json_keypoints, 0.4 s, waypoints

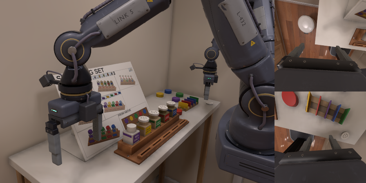R 319 -297 87, 0 1 -100, 29 -96 -1, 60. L 398 515 158, 0 0 -100, 0 -100 0, 110. Base. Camera 59 808 427, 51 -81 -29, -84 -54 3
{"right": {"points": [318.7, -297.4, 207.1, 307.0, -258.1, 87.4, 330.2, -335.0, 86.8]}, "left": {"points": [398.1, 514.9, 277.8, 397.9, 449.8, 157.9, 397.9, 579.8, 157.8]}, "base": [0.0, 0.0, 0.000]}

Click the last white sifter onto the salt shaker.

{"right": {"points": [322.2, -399.6, 190.0, 310.5, -361.1, 70.0, 333.7, -438.0, 70.0]}, "base": [0.2, -0.1, 0.000]}
